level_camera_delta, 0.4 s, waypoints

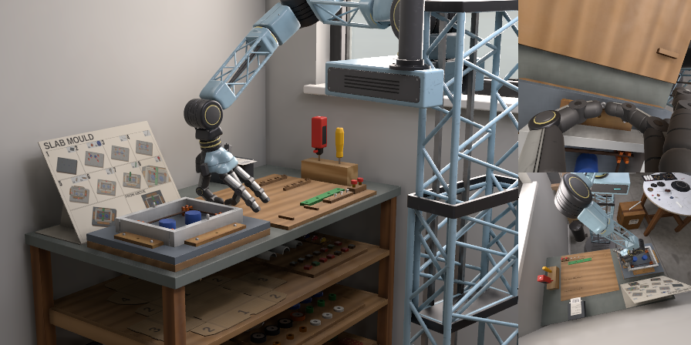R -100 621 2251, 20 97 13, 88 -12 -45, 3, tips 0 -16 158, 30 116 164, 0 10 160, -30 115 164. Base. Camera 1543, 0 23 97, 100 1 0

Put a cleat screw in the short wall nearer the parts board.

R498500497478500510498t500501499i500500500m500498499r500500500 B500500500
